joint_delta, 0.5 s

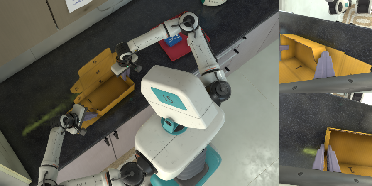R joints 105 26 -110 98 -78 75 -111, 458 -99 51, 0 0 -100, 3 100 0, 9. L joints 92 61 -105 109 -63 52 -129, 425 144 38, 0 -60 -80, -28 77 -58, 0. Torso joints 317. Base. Camera -130 371 1619, 28 -27 -92, -70 -71 0

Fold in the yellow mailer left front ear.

R493499495499495496490491 L519457472604292370647502 T499 B500500500
